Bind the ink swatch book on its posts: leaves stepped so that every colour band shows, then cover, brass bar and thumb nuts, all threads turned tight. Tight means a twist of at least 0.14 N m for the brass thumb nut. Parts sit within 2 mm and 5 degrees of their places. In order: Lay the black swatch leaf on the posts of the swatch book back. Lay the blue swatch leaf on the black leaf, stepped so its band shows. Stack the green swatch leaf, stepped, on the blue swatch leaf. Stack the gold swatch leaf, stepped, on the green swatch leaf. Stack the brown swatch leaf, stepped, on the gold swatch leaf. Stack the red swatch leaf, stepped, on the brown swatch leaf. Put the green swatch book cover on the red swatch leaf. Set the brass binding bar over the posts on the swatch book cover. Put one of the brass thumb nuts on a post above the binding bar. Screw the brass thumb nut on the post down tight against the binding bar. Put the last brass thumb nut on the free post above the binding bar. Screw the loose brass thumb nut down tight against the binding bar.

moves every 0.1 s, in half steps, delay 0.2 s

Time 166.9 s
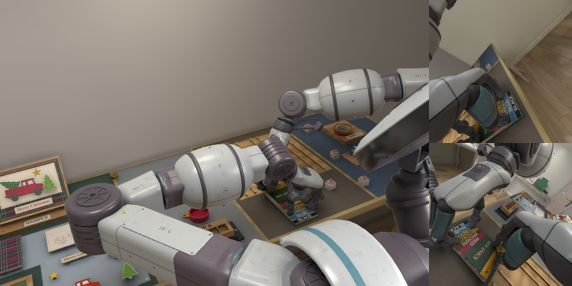C531 R534693509500600499426499433013t517539652i534569653m510576655e657617508 L552698489490597522410501456040t521472653i534412654m509411655e431642417

R500508504500528500500t511521493m498483492
R500508504500550500500e538466484
R500506504499540502500 Lt502502500
R500506504499518502500t512521494 Li501498501
R500508504500506500500
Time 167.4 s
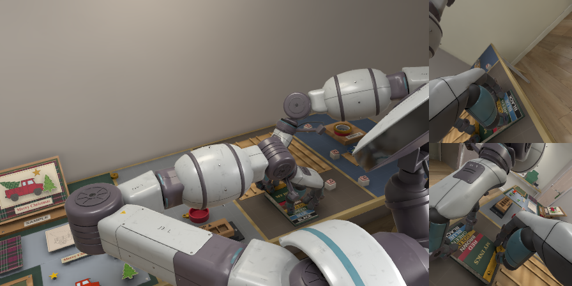C531 R534693509500600499414499448013t517539652i534569654m509576655e661614507 L552698489490597522410501456040t521472653i534412654m509411655e432642417

R500508504
hold
Rt513521493i497490496
Rt510516496i498493497m499487494
R500506504t503505499i499497499m500495498
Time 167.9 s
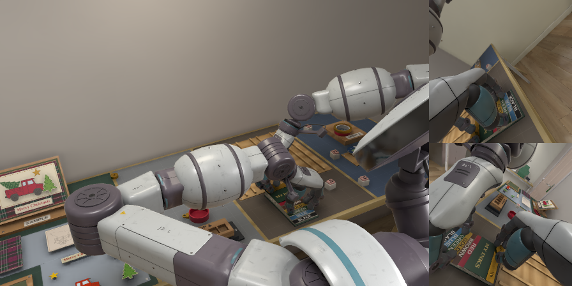C531 R534693509499600499411499455013t518539652i534569654m509576655e663612506 L552698489490597522410501456041t521473653i534412655m509411655e431642417

R500502504500496500500t499500500i500501500m500501500
R500502504500462500500t500499500e477526511 Li501497501
R497500505500426500500i500501500
R496502505500408500500t500498500m500500499e418544524
R497504503500404500500t500497500i500501499m500502499 Lt501500501
